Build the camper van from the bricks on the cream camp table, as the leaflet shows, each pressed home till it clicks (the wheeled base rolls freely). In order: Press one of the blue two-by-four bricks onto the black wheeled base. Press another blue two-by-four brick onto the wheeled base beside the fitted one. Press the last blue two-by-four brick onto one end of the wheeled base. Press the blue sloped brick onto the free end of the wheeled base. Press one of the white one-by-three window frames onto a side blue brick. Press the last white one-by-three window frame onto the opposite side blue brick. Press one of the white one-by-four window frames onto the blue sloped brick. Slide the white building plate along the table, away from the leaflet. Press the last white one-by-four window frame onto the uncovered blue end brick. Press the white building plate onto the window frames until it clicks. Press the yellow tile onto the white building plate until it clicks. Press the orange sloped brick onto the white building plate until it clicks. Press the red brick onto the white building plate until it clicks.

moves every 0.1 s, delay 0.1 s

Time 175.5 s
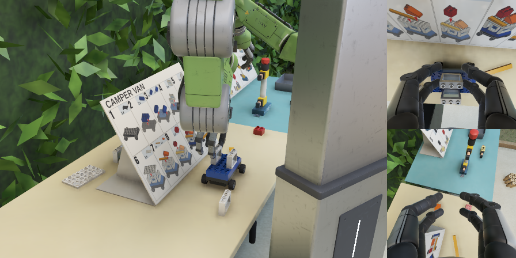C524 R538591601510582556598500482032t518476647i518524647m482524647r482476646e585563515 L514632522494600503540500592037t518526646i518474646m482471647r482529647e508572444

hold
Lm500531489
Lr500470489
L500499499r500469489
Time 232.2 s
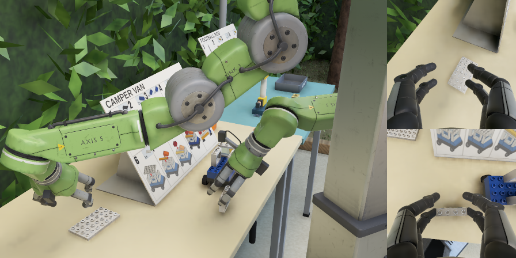C524 R519640481451585518535500594043t518471647i518529647m482537648r482463648e626573478 L431631458504577564600500494060t518538647i518462647m482462647r482538647e502563431

R502487505501517500500m500466490r500534490
R503491509501518500500m500465489r500535489
R502493512500519500500m500464488r500536488
R501494513500519500500m500463488r500537488
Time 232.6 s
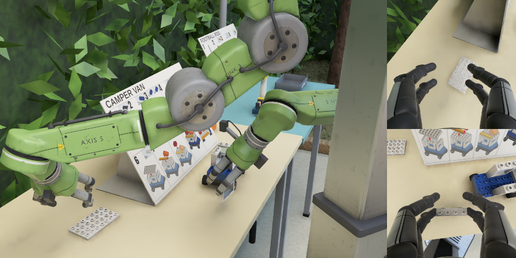C524 R520635483456585529555500583043t518471647i518529647m482537648r482463648e623572479 L431631458504577564600500494060t518538647i518462647m482462647r482538647e502563431

R500493513500519500500m500462487r500538487
R500492512500519499500m500461486r500539486
R500491512500519499500m500460486r500540486
R499490512501519500500m500459485r500541485
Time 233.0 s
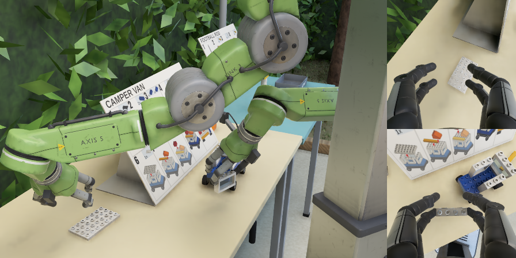C524 R520632489466585540577500564043t518471647i518529647m482536647r482463647e617572478 L431631458504577564600500494060t518538647i518462647m482462647r482538647e502563431

R499490512501520500500r500542485
R500490511500520500500m500458485
R500489511500519499500m500457484r500543484
R499488511500519499500
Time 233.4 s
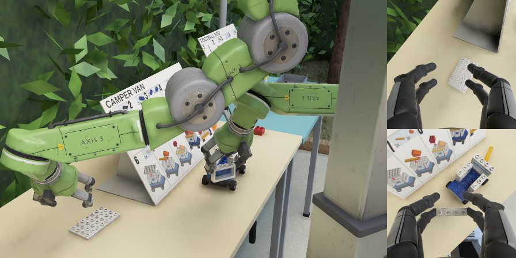C524 R520628495479585548592500539043t518471647i518529647m482536647r482464647e609572476 L431631458504577564600500494060t518538647i518462647m482462647r482538647e502563431

R499488511500519500500
R500489511501519500500
R500489511501519500500
R500488511500519500500
